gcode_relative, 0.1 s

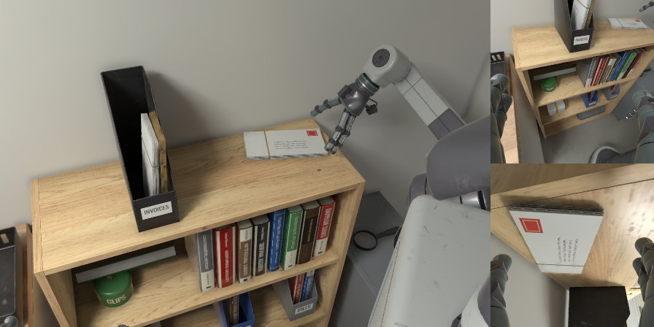R 299 -727 1118, 51 29 -81, -57 82 -6, 126, tips 0 -75 145, 12 74 147, -12 75 146. L 447 61 1262, 32 -82 -47, -92 -38 3, 126, tips 0 75 145, 12 -74 147, -12 -74 147. Camera 113 239 1822, 30 -70 -65, -91 -40 1

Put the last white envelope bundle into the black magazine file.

T1 G91 G1 X1.4 Y-4.3 Z-5.3 A1.4 B-0.1 C-1.6 S126.1
